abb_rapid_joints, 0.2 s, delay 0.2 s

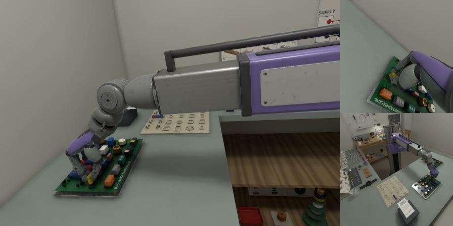R joints -7 86 130 5 -49 -8, 758 120 53, -1 0 -100, 97 23 0, 3, tips 15 39 121, 24 59 122, 6 56 123, -8 29 64, -17 31 57. Torso joints 649. Base. Camera 380 432 376, 37 -85 -38, -93 -36 -10
MoveAbsJ [-7.5,85.8,130.2,4.7,-49.3,-7.7], vmax, fine, tool0;
g_MoveTo 3.3;
Set_thumb [15.3,38.9,121.4];
Set_index [23.7,58.5,122.0];
Set_middle [5.6,55.8,122.9];
Set_ring [-7.5,29.1,64.2];
Set_little [-16.8,30.9,56.5];
Set_torso [648.8];
Set_base [0.0,0.0,0.0];

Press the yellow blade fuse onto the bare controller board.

MoveAbsJ [-7.3,85.8,130.4,4.9,-49.2,-8.0], vmax, fine, tool0;
g_MoveTo 0.0;
Set_thumb [16.4,52.1,116.2];
Set_index [22.6,52.5,120.2];
Set_middle [5.9,46.6,118.8];
Set_ring [-7.7,29.4,62.8];
Set_little [-16.2,31.0,57.4];
Set_base [-0.2,0.0,0.0];
